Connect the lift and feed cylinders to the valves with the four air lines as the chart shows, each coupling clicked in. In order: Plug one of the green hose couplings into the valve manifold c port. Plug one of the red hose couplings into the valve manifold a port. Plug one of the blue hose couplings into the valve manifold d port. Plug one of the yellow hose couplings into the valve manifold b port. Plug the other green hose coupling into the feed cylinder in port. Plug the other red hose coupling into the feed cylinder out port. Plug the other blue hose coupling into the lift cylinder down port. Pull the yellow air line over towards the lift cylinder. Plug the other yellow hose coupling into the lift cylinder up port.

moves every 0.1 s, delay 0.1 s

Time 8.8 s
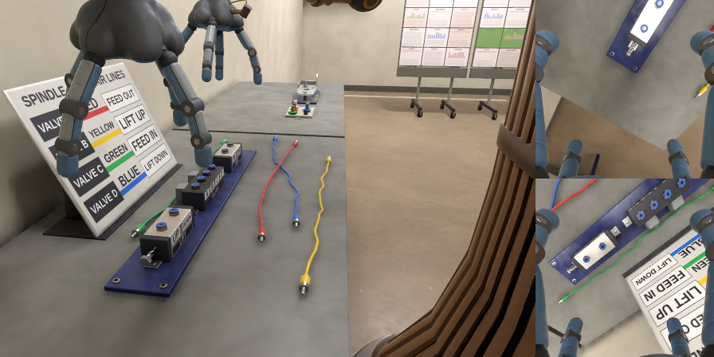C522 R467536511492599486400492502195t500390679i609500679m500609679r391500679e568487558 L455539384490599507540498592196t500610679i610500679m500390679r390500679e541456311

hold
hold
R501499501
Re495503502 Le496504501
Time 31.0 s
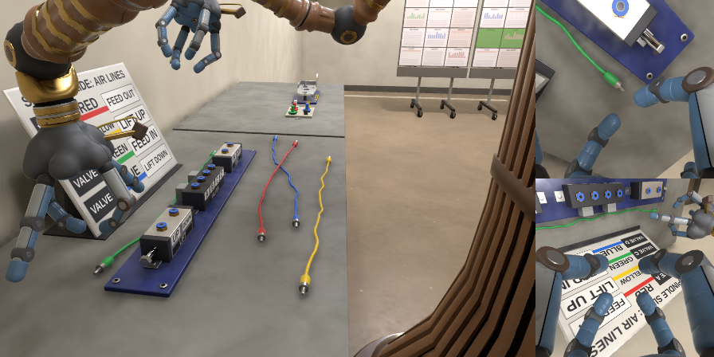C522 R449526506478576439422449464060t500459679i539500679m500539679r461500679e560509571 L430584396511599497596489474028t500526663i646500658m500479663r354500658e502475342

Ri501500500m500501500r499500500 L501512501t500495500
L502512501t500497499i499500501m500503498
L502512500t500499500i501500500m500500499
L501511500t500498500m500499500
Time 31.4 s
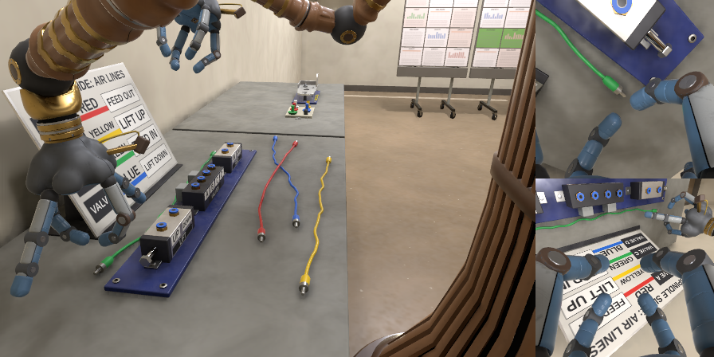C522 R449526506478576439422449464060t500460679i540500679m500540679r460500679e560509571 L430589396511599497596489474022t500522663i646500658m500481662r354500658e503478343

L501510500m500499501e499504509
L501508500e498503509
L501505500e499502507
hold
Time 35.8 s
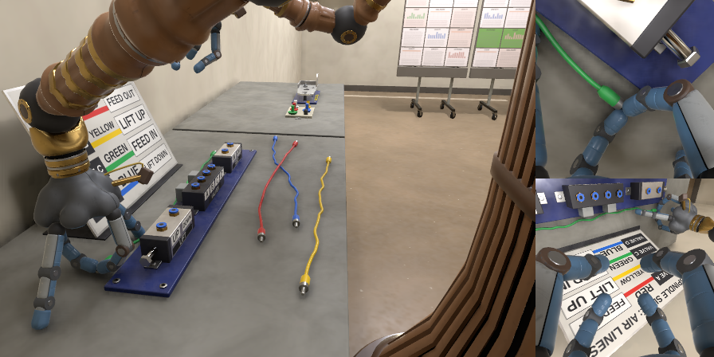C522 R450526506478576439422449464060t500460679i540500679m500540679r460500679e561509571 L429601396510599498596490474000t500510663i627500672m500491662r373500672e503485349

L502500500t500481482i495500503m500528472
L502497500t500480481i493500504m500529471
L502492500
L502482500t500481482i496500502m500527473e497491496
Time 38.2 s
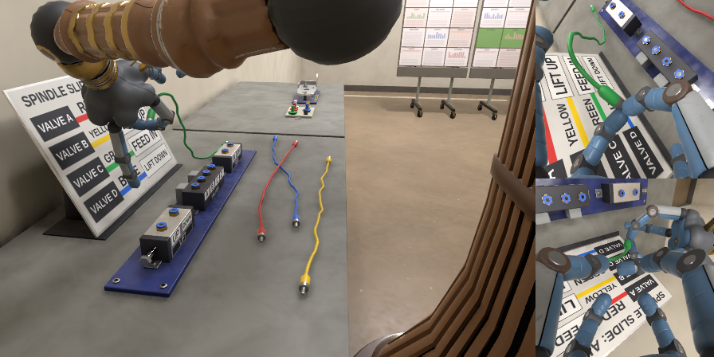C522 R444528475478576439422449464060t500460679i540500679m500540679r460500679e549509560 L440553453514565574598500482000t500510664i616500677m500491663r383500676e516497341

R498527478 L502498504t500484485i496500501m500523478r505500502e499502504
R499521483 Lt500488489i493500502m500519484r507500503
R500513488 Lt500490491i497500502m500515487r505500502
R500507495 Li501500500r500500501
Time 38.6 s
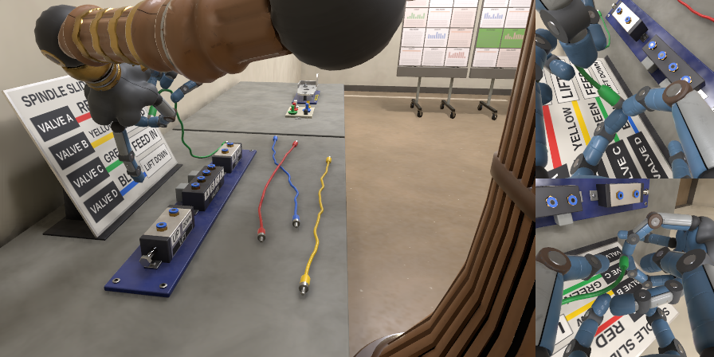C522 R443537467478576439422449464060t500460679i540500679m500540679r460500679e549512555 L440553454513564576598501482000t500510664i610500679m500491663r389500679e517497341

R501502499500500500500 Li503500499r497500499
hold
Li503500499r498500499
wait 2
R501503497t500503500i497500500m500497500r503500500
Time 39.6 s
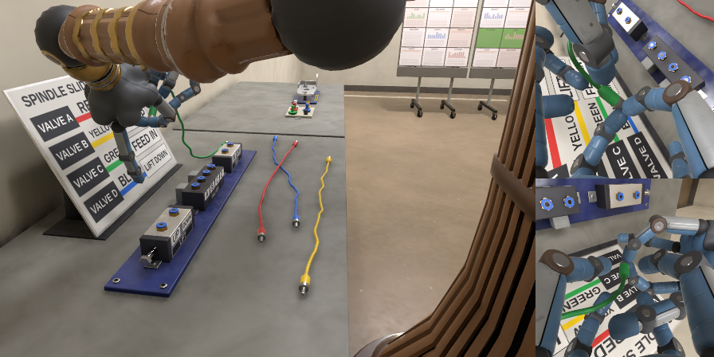C522 R442542463478576439422449464051t500465679i536500679m500535679r465500679e549513552 L440553454513564576598501482000t500510664i615500677m500491663r386500678e517497341

R500509493t500505500i495500500m500494500r505500500
R501507494t500505500i494500500m500494500r506500500
R501505496t500505500i494500500m500494500r506500500
R501502498t500505500i494500500m500494500r506500500
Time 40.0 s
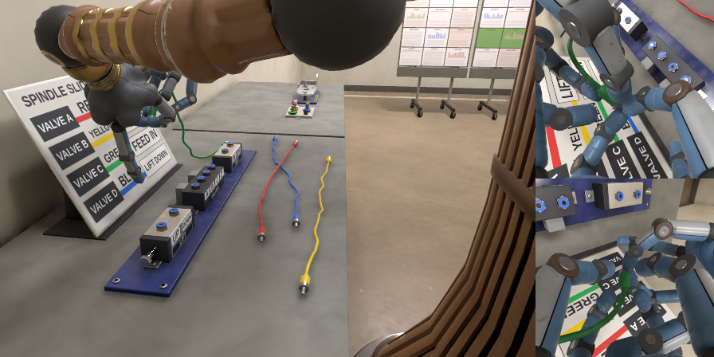C522 R442546460478576439422448465037t500471679i530500679m500528679r471500679e549515550 L440553454513564576598501482000t500510664i615500677m500491663r386500678e517497341

R501500500t500505500i494500500m500494500r506500500
Rt500505500i494500500m500494500r506500500
Rt500505500i494500500m500494500r506500500
Rt500505499i494500499m500494499r506500499
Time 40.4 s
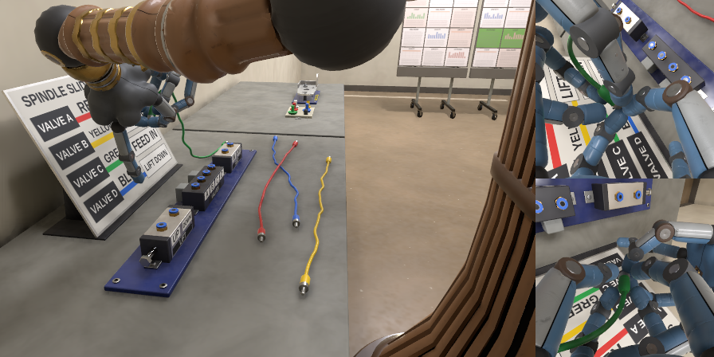C522 R442546459477576439422448465024t500478679i523500679m500522680r478500680e549515550 L440553454513564576598501482000t500510664i615500677m500491663r386500678e517497341

Rt500505499i494500499m500493499r506500499
Rt500505500i494500500m500494500r506500500
Ri495500500m500495500r505500500
Rt500504501i495500500m500500499r500500499
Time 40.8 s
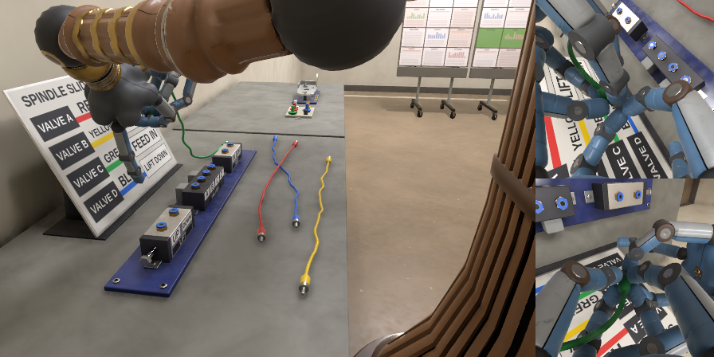C522 R442546460477576439422448465013t500483679i516500679m500516680r483500680e549515550 L440553454513564576598501482000t500510664i615500677m500491663r386500678e517497341

Rt500505497i491500495m500490494r510500494 Lm500517486r499500499
Rt500518489i474500483m500472482r528500482 Lm500516486
Rt500523483i467500474m500463474r536500474 Lm500515487
Rt500522485i468500476m500465475r535500476
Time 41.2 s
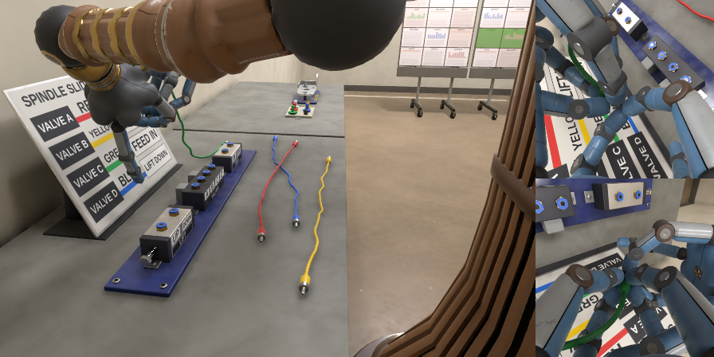C522 R442546459477576439422448465010t500485679i514500679m500515679r484500679e549515550 L440553454513564576598501482000t500510664i615500677m500491663r385500677e517497341

Rm499466476
Rr533500477
Rm498466476
hold
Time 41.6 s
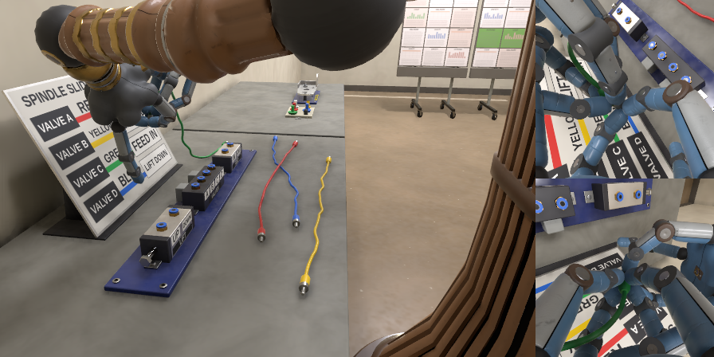C522 R442546459477576439422448465008t500486678i513499678m501514678r486500678e549515550 L441553454513564576598501482000t500510664i615500677m500491662r385500677e517497341

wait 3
R502498502
hold
Lt500489490m500516487
Rt500524483i465502473m497463472r537499473 Lt500487488m500519484
Rt500527480i461502468m497459467r540499468 Lt500485486m500522480
Rt500530477i458502463m497456462r544499463 Lt500487489m500518485
Rm497456463 Lt500496496m500507495
Ri458502464 Lt500501500m500499500
Lt500502500
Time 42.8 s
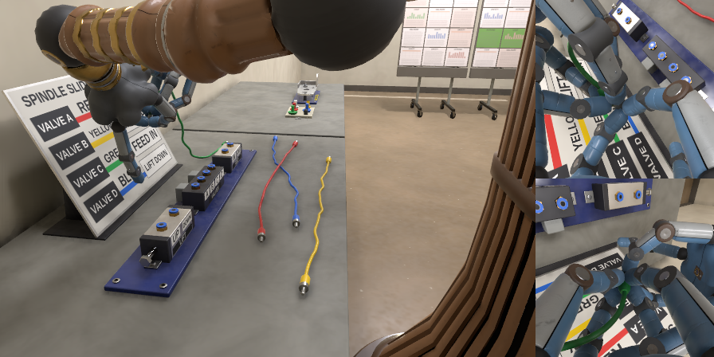C522 R442546460477576439422448465008t500487678i513500678m501514678r486500678e549515550 L441553455513564576598501482000t500510664i615500677m500491663r385500677e517497341

Lt500502500m500497500
Rt500525482i463502471m497461470r538498471 L502499501t500503500m500497500
Rt500521486i469502477m497467476r532498477 Lt500505500i506500497m500494500r494500497
Lt500510499i517500491m500489500r482500491
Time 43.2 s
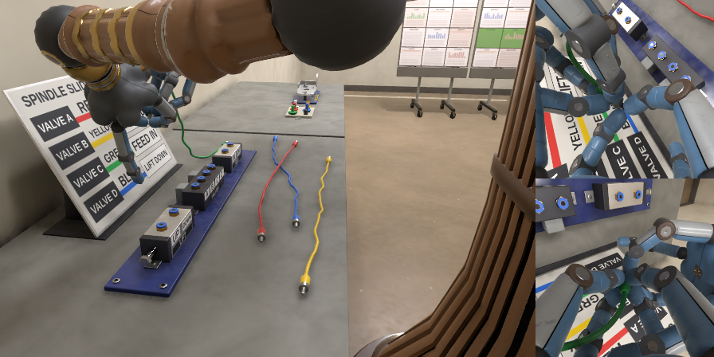C522 R442546460477576439422448465008t500486678i513500678m501514678r486500678e549515550 L441553454513564576598501482005t500513664i615500677m500489662r385500677e517497341

Rm496467476 Lt500510499i523500486m500489500r480500489
Li521500486r484500490
Li514500489m500496501r486500489
Li508500494r489500491
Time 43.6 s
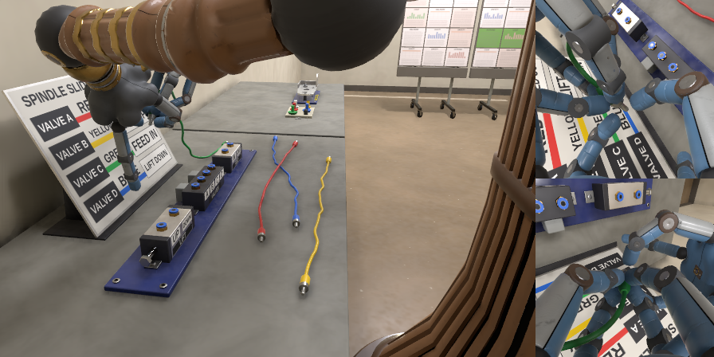C522 R442546460477576439422448465008t500486678i513500678m501514678r486500678e549515550 L441553454513564576598501482025t500523663i635500666m500478662r366500667e517497341

Rt500524483i465503473m496463472r537498473 L501498500i510500492
Rt500527480i461503468m496459467r540498468 L501498497i512500490r496500497
Rt500530478i458503464m497456463r544498464 L500498493i510501492
L499498485i511501491r499500499
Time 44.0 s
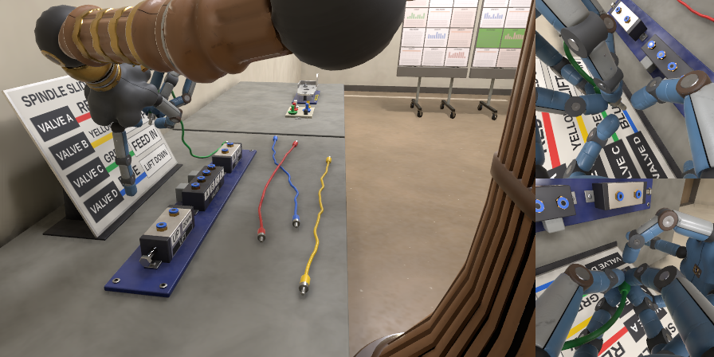C522 R442546460477576439422448465008t500486678i513500678m501514678r486500678e549514550 L440554453513564575598501482027t500524663i639499663m500477663r355500658e517497340

L497497477i511501490
Rt500528479i460503467m496458466r541498467 L495493469500500499500i508500492
Rt500523484i467503475m496465474r534498475 L496488464i500500499e501490487
R503499502502500500500t500521485i469503477m496467476r532498477 L498482462500500500500i497500503e504489482
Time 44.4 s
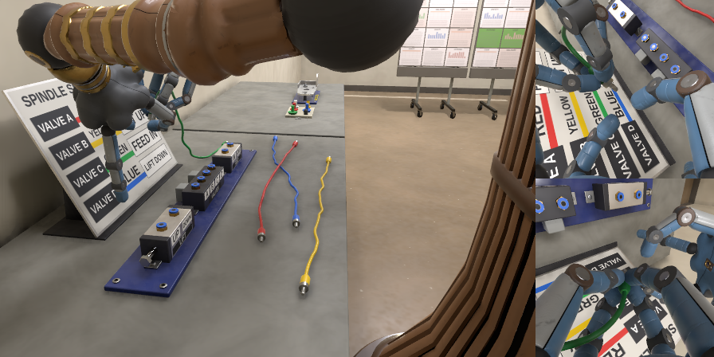C522 R442546460477576439422448465008t500486678i513500678m501514678r486500678e549515550 L438551442513564575598500482027t500524663i650500654m500477663r354500657e520496335

R506500504504500499500 L504480464501500501500i498500502e510494480
R509501507508499498500 L517485470503499502500e523504477
R512501510512499498500 L530493476504497504500i500500499e537515476
R515502511514499497500t500523484i467504475m496465474r535498475 L541500483505496505500e549525478
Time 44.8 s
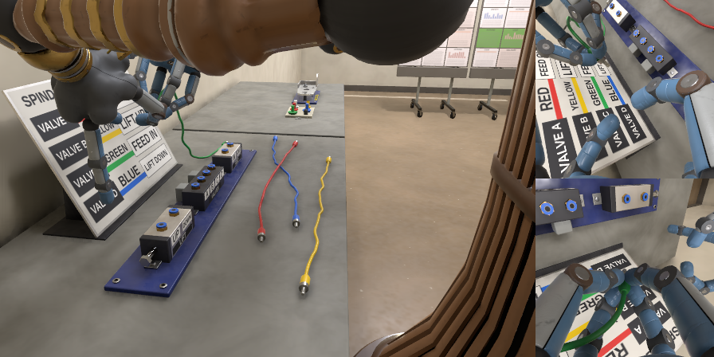C522 R444547462479581446421453460008t500486678i513500678m501514678r486500678e547512552 L442545427510562577599503484027t500524663i646500658m500477663r354500657e532498323

R517503512516499496500t500527480i461503468m496459467r540498468 L547504488506496505500i501500499e556529483
R517503512517500496500t500530478i458503464m496456463r544498464 L546506492506497505500i505500496e557529490
R516503514517500496500 L543505493506497505500i505500496e554526495
R516504514518499496500r543498464 L533504495505498503500e541519498
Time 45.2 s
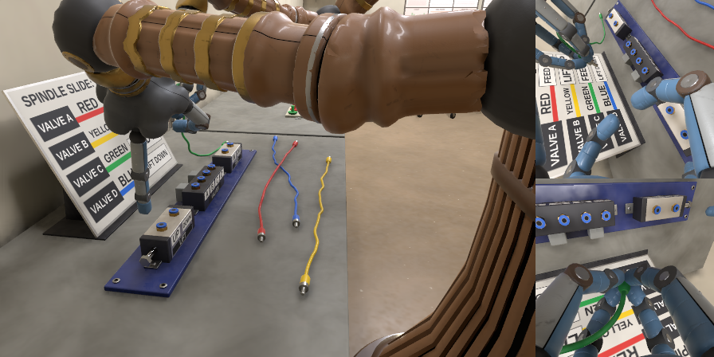C522 R450549467483591463420465451008t500486677i513500678m501513678r486500678e544509553 L459546422501557582599512491027t500524663i643500660m500477663r354500657e552507317

R516504514518499496500 L521503497503499502500e524511500
R516507512517499496500 L510502499
R516510511515499496500e486487496
R515516509512500497500
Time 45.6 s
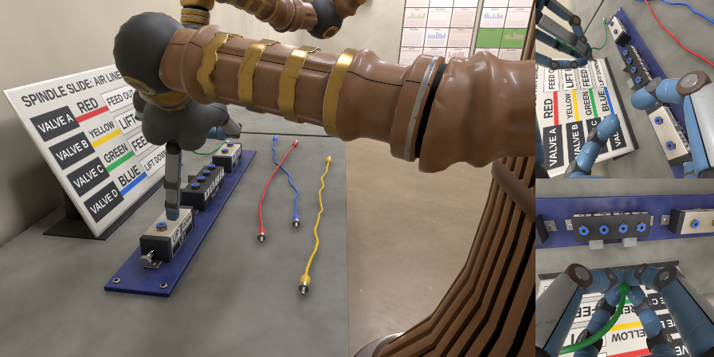C522 R458552474489599490419485443007t500486677i513500678m501513678r486500678e538503553 L469547421496553585598517494027t500524663i645500659m500477663r354500657e566513316

R514523506508500498500
R513528502505500498500t500526481i462500469m499460468r540500468 L502499501
R510530501t500521486i469500477m499466476r533500476
R506526500t500522485i467501475m499465474r535500474
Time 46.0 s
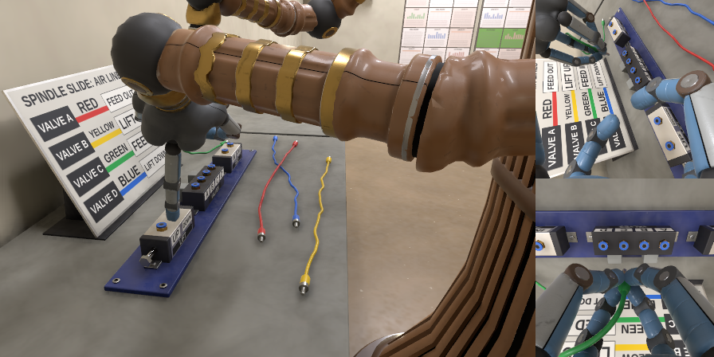C522 R463561476492600501419494442008t500486677i513499678m501513678r486500678e539505552 L469548421496553585598516494027t500524663i645500659m500477663r354500657e566513316

R504521500
R502513501t500523484i466501474m498464473
R502508501t500521486i468501477m498467476r533499476e500500500
R502503501
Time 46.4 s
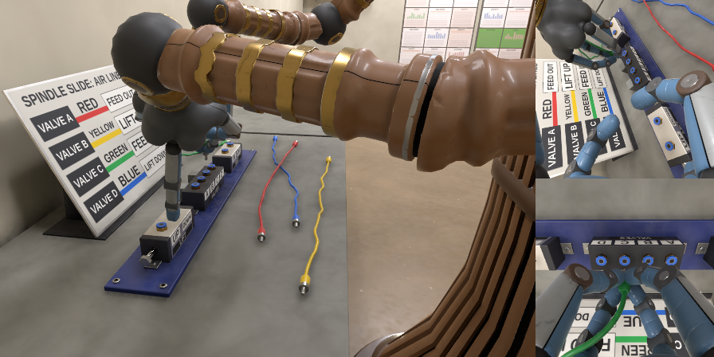C522 R464571476492600501419494442008t500486678i514499678m502513678r486501678e542508550 L469548420497553585598516494027t500524663i645500659m500477663r354500657e566513316

hold
R501499501
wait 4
L502499502
hold
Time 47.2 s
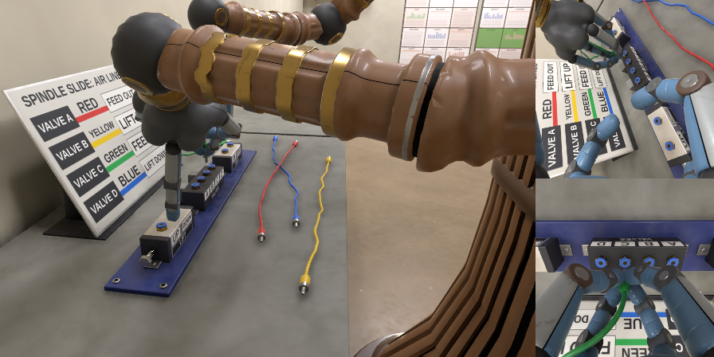C522 R464572476492600501419494442008t500486678i514498678m502513678r486501678e542508551 L469548421497553585598516494027t500524663i645500659m500477663r354500657e566513316

hold
hold
R501501501500500501500
R501503500
R502506500501500502500
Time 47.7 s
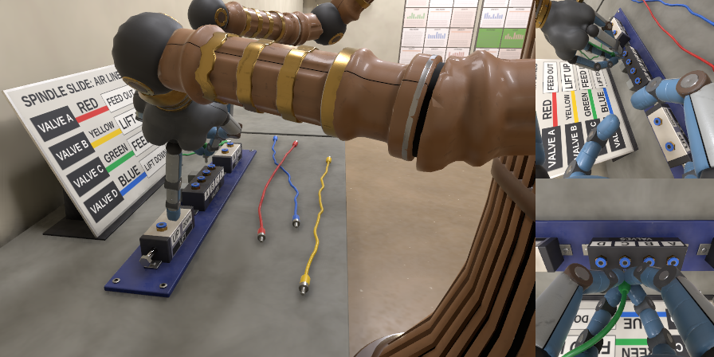C522 R464572476492600501419494442008t500486678i514498678m502513678r486501678e542508551 L469548421497553585598516494027t500524663i645500659m500477663r354500657e566513316

R502507500
R501507500501500502500
R501508501
R502508501
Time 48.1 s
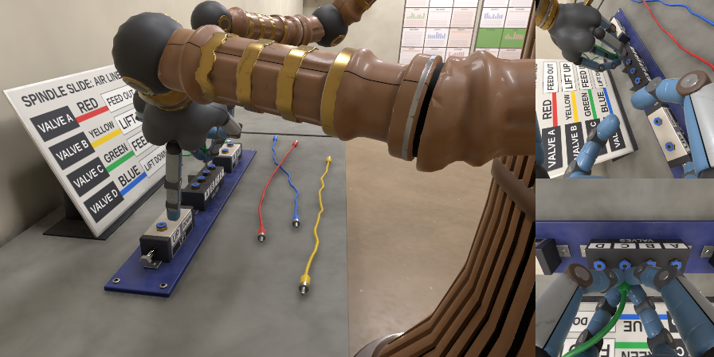C522 R464576476489599503419493442008t500486678i514498678m502513678r486501678e543510550 L469548421497553585598516494027t500524663i645500659m500477663r354500657e566513316

R501506501
R501504501
R501503501
R501503501t500524483i464502472m498463471r537499472
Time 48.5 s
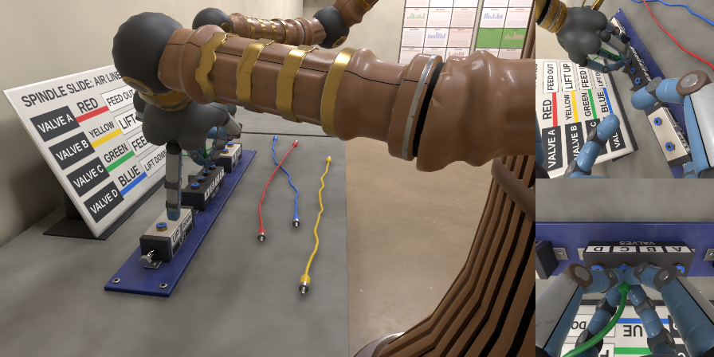C522 R464579476489599503419493442008t500486678i514498678m502513678r486501678e544511550 L469547421497553585598516494027t500524663i645500659m500477663r354500657e566513316

Rt500527481i460502468m498459467r540499468
Rt500530478i457502463m498456462r543499463
hold
hold
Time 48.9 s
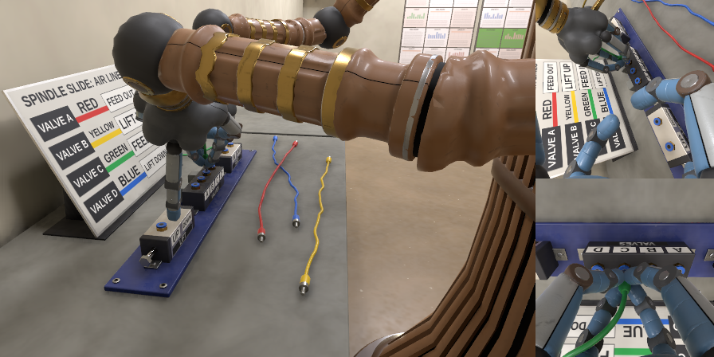C522 R464579476489599503419493442007t500486677i514498678m503513678r487502678e544511550 L469548421497553585598516494027t500524663i645500659m500477663r354500657e566513317

R501505501t500529478
R501509501
R501511501
R501512501
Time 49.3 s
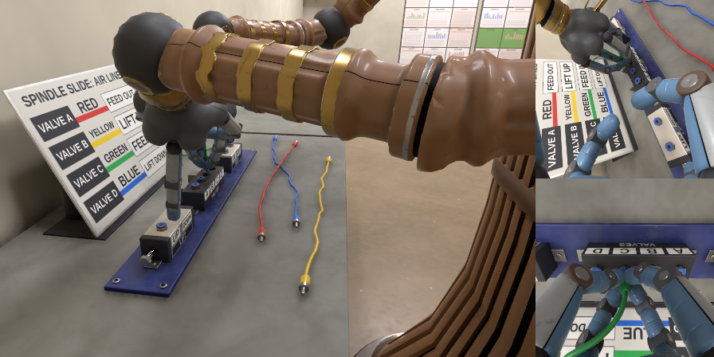C522 R464580476489599503419493442007t500487677i514498678m503513678r487502677e544511549 L469547421497553585598516494027t500524663i645500659m500477663r354500657e566513317

R501511501
R501508501 L500500501
hold
hold
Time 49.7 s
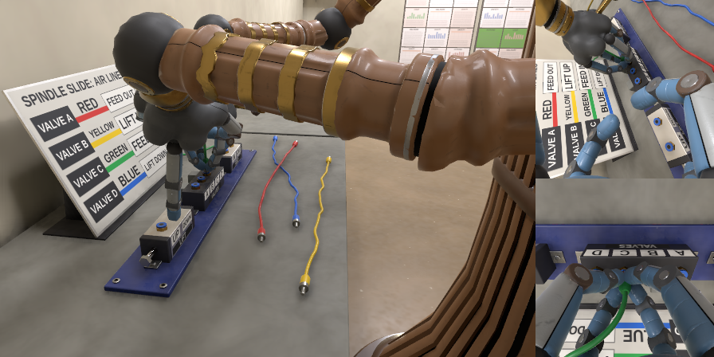C522 R464581476489599503419492442007t500487677i514498678m504513678r487502677e545511549 L469548421497553585598516494027t500524663i645500659m500477663r354500657e566513317

R501503501
R502498501
hold
Rt500527480i459502466m496459466r540498467
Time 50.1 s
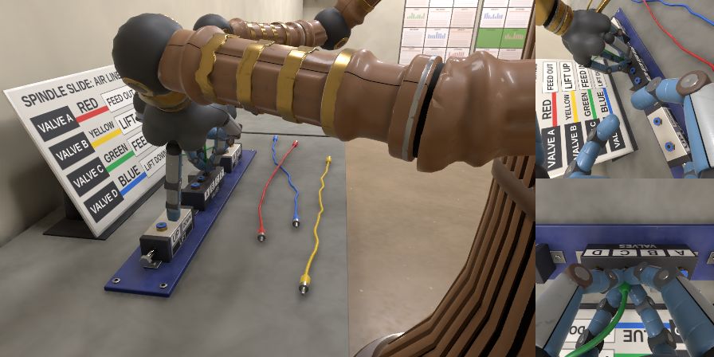C522 R464581476489599503419493442007t500487677i514498678m504513678r487502677e545512549 L468548421497553585599516494027t500524663i645500659m500477663r354500657e566513317

R502498500t500522485i466502474m496465474r534498475
Rt500520487i468502477m496467477r532498478
Ri469502477m496468477r531498478
R501499501t500510492i481502486m496480486r519498486
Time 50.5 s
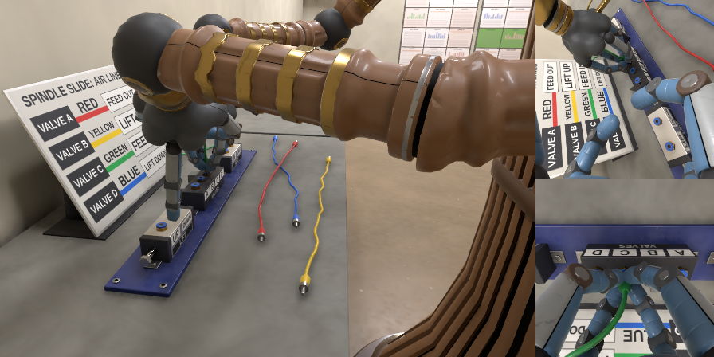C522 R464581476489599503419493442008t500486677i514498678m503513678r487502678e545512549 L469548421497553585598516494027t500524663i645500659m500477663r354500657e566513316

R501500501t500490499i506502497m497506497r494498497
Rt500483500i523503501m496525501r475498501
Rt500475502i527503502m496529502r472499502
Rr475499503
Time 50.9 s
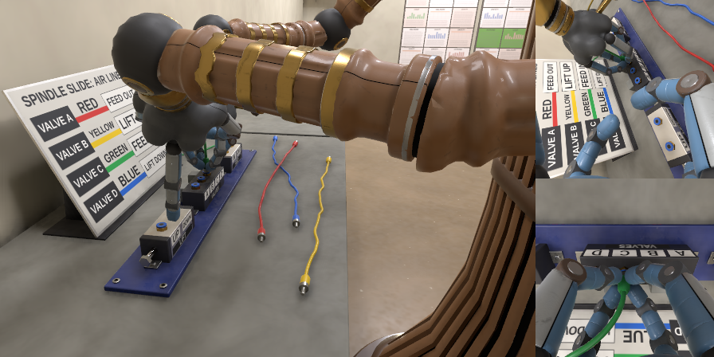C522 R464581476489599503419493442031t500474677i525500677m500525677r475500677e545512549 L469548421497553585598516494027t500524663i645500659m500477663r354500657e566513316

Rt500490501i510500501m500510501r490500501
R501496501i502500500r498500500
R501490500m501499500e495494502
R501480500m500499500e493492504
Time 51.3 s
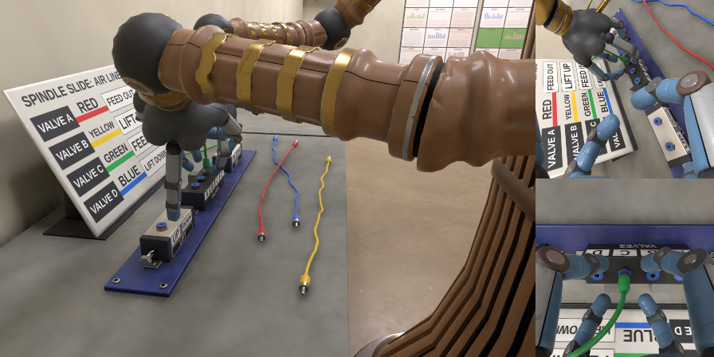C522 R464581476489599503419493442062t500460679i541500679m500541679r459500679e545511549 L469548421497553585598516494027t500524663i645500659m500477663r354500657e566513317

R501472501r501500500e492491504
R502463502e491489505
R502457501e489486504
R501454500e487484504
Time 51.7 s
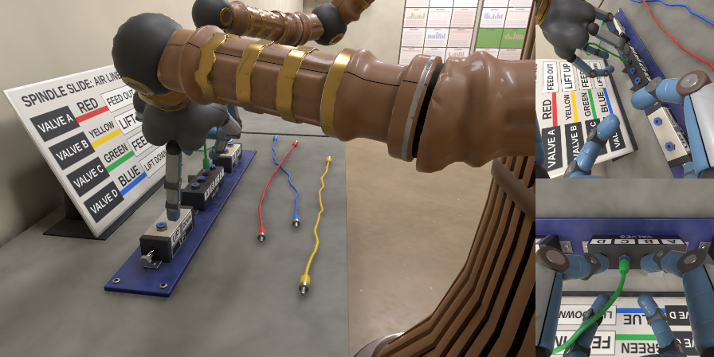C522 R464569476489599503419492442061t500459679i540500679m500540679r460500679e542508552 L469548421497553585598516494027t500524663i645500659m500477663r354500657e566513316

R501453500e485482503
R501456501e485483502
R501462501e484479505
R501473501e485477507
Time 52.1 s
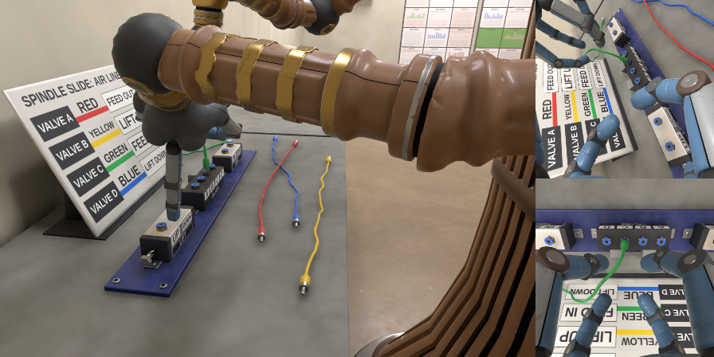C522 R464547476488599503419492442061t500459679i540500679m500540679r460500679e535499555 L469548421497553585598516494027t500524663i645500659m500477663r354500657e566513316

R501483501e489481506
R502492501e494490502
hold
hold
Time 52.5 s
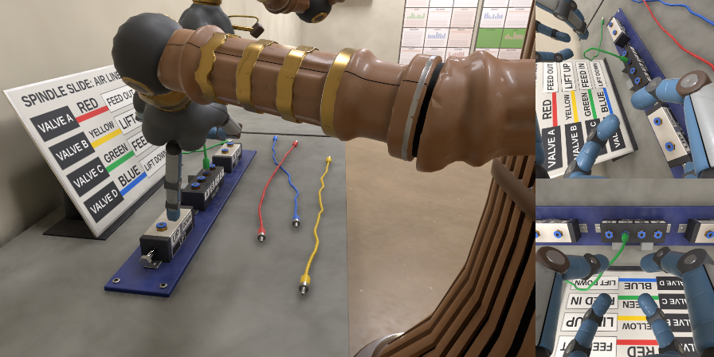C522 R465541476489599503419493442061t500459679i540500679m500540679r460500679e532494556 L469548421497553585598516494027t500524663i645500659m500477663r354500657e566513316

hold
hold
R501500501
hold
R501500501
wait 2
L504500501498499500500t500497500i501500499m500503500
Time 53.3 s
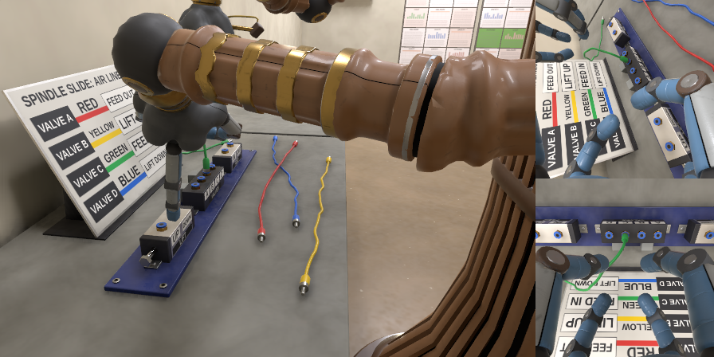C522 R464541476489599503419493442061t500459679i540500679m500540679r460500679e532494556 L469548421497553585598516494027t500524663i645500659m500477663r354500657e566513316

L506500501496499500500t500498499m500503498r501500501
L510501502492499500500t500493496i498500501m500511493r504500504
L514503502488498500500t500499500i502500498m500502499r500500501
L517504503485497499500t500495497i500499500m500508496r504500504
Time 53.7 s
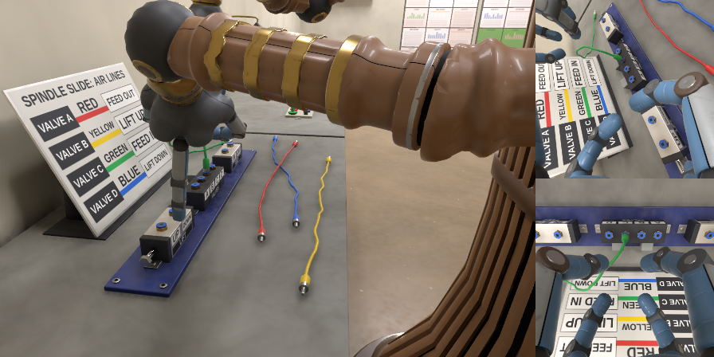C522 R464541476489599503419493442061t500459679i540500679m500540679r460500679e532494556 L471549421495560580599515494016t500519660i642500661m500483659r356500659e566512315

L519505503483497499500t500502503i505500495m500495504r498500498
L520505503482497499500
L520505503482497499500
L519505504482497499500r496500496
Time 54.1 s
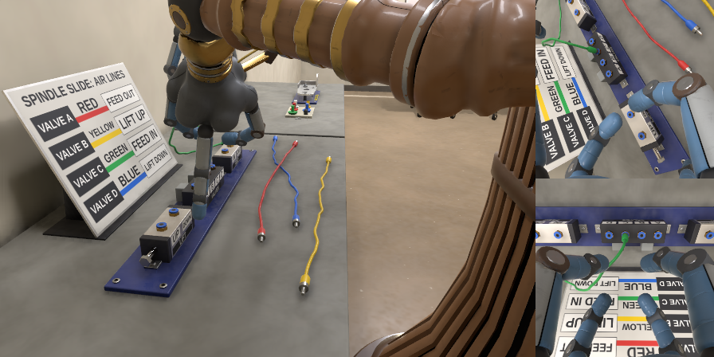C522 R465541476489599503419493442061t500459679i540500679m500540679r460500679e532494556 L479552421493578562599513496020t500520663i641500662m500481662r357500660e564505309

R502499501 L519505504482497499500i505500496e473486500
R506498502498500501500e503499507 L519506504482497499500e471488504
R511496504495500501500e508498516 L519506504482497499500e469491508
R521492508491500501500e518501527 L520505504482497499500i504500496
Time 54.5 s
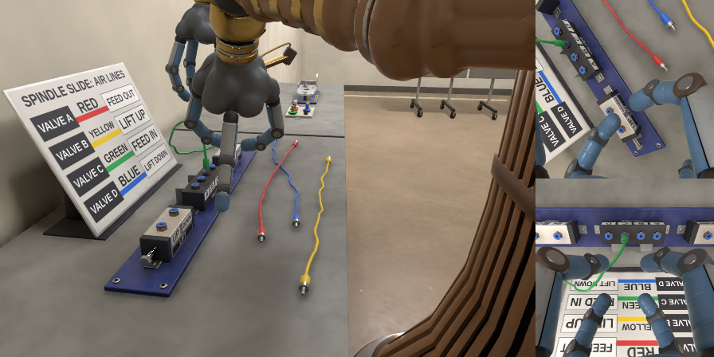C522 R466541476488599501419491442061t500459679i540500679m500540679r460500679e533494557 L487556421491592538599510498022t500521663i643500660m500480663r357500660e554499309

R530489511487499502500e532511531 L520505505482497499500
R537487513484499502500e547523531 L519508505483497499500
R540487514482500502500e556529527 L517512504484497499500i504500496
R540488513482500502500e559531522 L513519503487498498500
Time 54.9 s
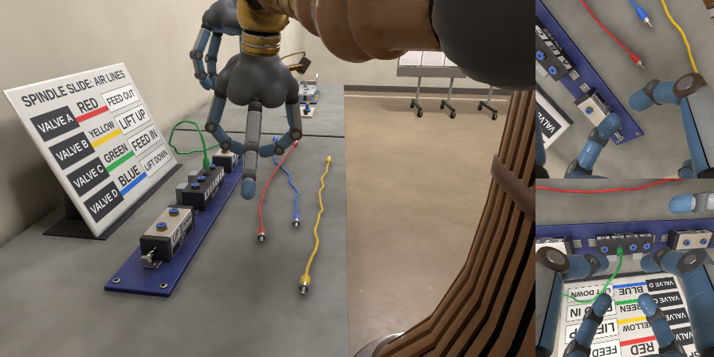C522 R479536480485597481420477445061t500459679i540500679m500540679r460500679e547498570 L495559422491599513600509501022t500521663i643500660m500480663r357500660e541497315

R539488512483499502500e560530516 L509526502491499496500
R536489511484499501500e559527510 L505532500494500496500
R534489510485499501500e557524504 L502535500497500496500
R533490510485499501500e556522500 L502537500499500496500
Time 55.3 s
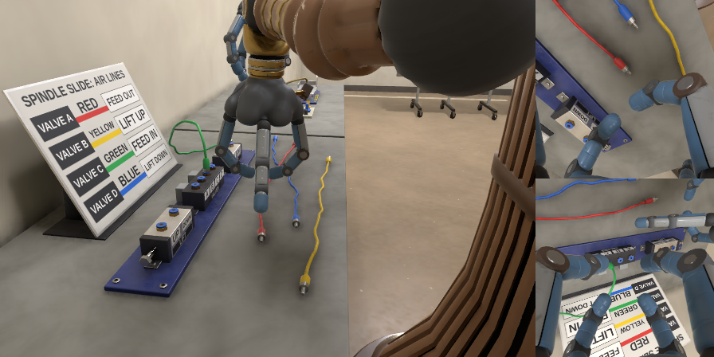C522 R495531485482589458421461452061t500459679i540500679m500540679r460500679e574511578 L498572422496600501600504501022t500521663i643500660m500480663r357500660e534500322

R532490510486499501500e554519498 L501536500500500497500
R529491509488499501500e547509503 L501534500
R521493506491500500500e532503505 L501529500500500500500
R513496504494500500500 L501523500
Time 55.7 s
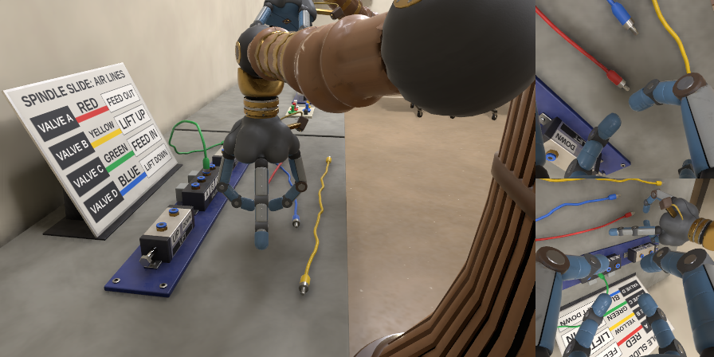C522 R507527488479578441423450460061t500459679i540500679m500540679r460500679e598519578 L498587422500600500600500501022t500521663i643500660m500480663r357500660e536504326

R506499501 L500516500
R502500500 L500509499
L501503499
hold
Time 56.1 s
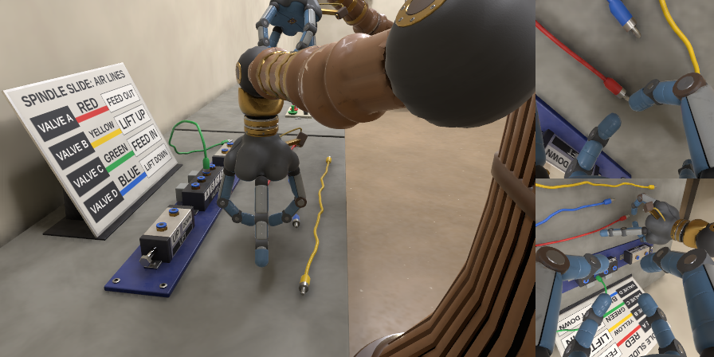C522 R509526489479576439423449462061t500459679i540500679m500540679r460500679e604520579 L498594422500600500600500501022t500521663i643500660m500480663r357500660e537507327

hold
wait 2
R501500499
L500499499
R501499499
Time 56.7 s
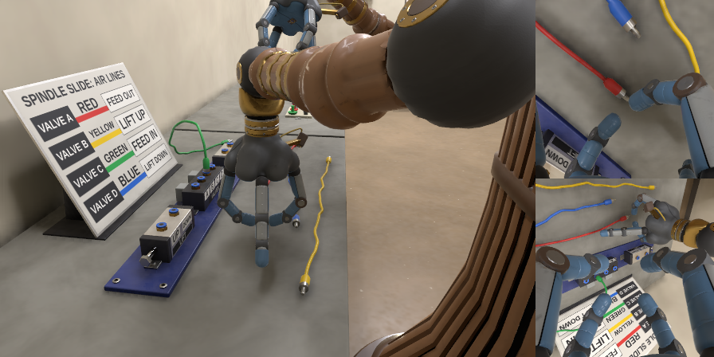C522 R509526488480576439423449462061t500459679i540500679m500540679r460500679e604520579 L498594422500600500600500501022t500521663i643500660m500480663r357500660e538507327

hold
hold
L502504500
L502509500
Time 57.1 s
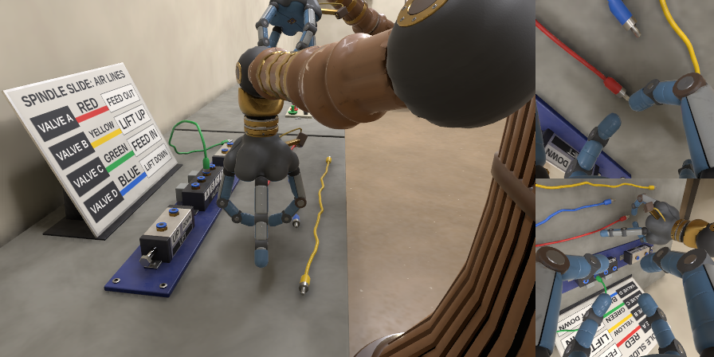C522 R509526488479576439423449462061t500459679i540500679m500540679r460500679e603520579 L498594422500600500600500501022t500521663i643500660m500480663r357500660e538507327

L502513500500499500500
L502515499
L502515499
L501513500
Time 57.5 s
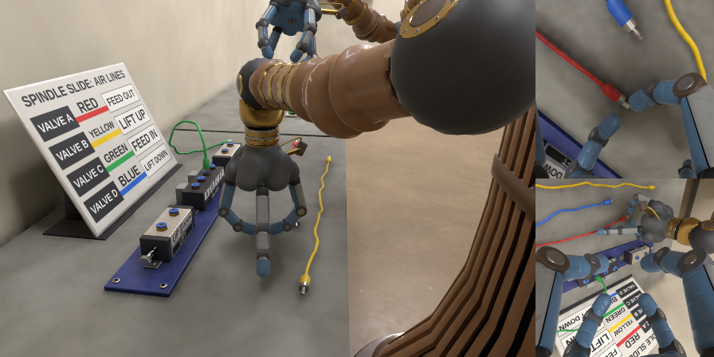C522 R509526488479576439423449462061t500459679i540500679m500540679r460500679e603520579 L498600422500600500600500502022t500521663i643500660m500480663r357500660e539509328

L501509500
L501506500
hold
L501502500i503500497
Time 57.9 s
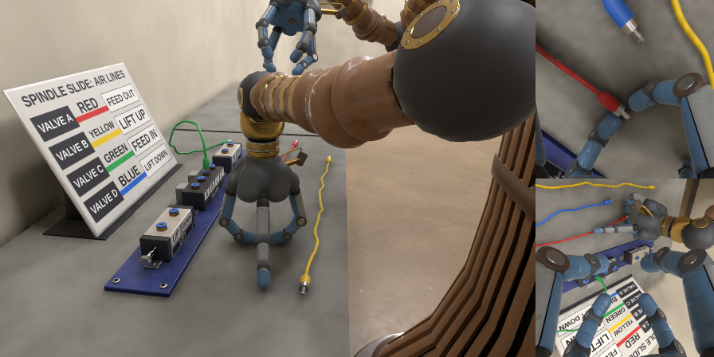C522 R509526488479576439423449462061t500459679i540500679m500540679r460500679e603520579 L498603422500600500600500502021t500520663i644500660m500480662r357500660e540510329

L501502500499500500500
Li504500496
Li504500495m500500501
Li505500495
